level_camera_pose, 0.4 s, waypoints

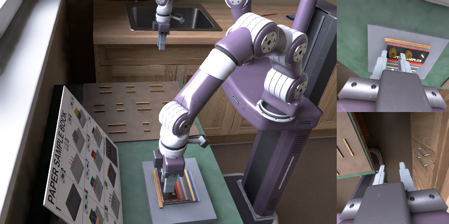R 18 613 1387, 0 100 -1, -19 1 98, 32. L 54 655 574, 0 100 0, -18 0 98, 28. Base. Camera 1555, 5 59 81, 100 -8 0
R504653597500600499481501598032 L513664393500600500482500598028 B500500500

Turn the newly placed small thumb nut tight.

L514670394500600500481500598028
